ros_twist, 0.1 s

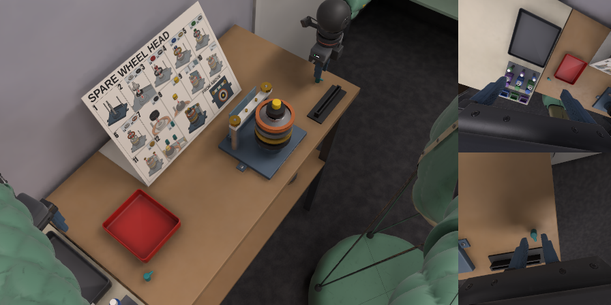R 498 -280 910, -1 0 -100, -13 -99 0, 27. L 709 593 1185, 0 0 -100, 0 -100 0, 110. Camera 298 659 1903, 26 -47 -84, -88 -47 -1

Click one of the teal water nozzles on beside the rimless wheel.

right_twist: {linear: {x: 0.001, y: 0.001, z: 0.000}, angular: {x: 0.00, y: 0.00, z: 0.00}}
right_gripper: {position: 0.027}
left_twist: {linear: {x: -0.001, y: 0.002, z: 0.000}, angular: {x: 0.00, y: 0.00, z: 0.00}}
left_gripper: {position: 0.110}
